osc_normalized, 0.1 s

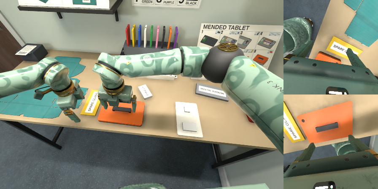R 436 65 100, 1 0 -100, -20 -98 0, 110. L 466 249 71, 1 0 -100, 100 6 1, 110. Base. Head -4 52. Camera 154 -5 535, 62 -5 -78, -7 -100 0

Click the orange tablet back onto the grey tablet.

[-0.070, 0.001, 0.084, 0.000, 0.000, 0.000, -1.00, 0.000, 0.000, 0.000, 0.000, 0.000, 0.000, -1.00, 0.000, 0.000, 0.000, 0.000, 0.000]
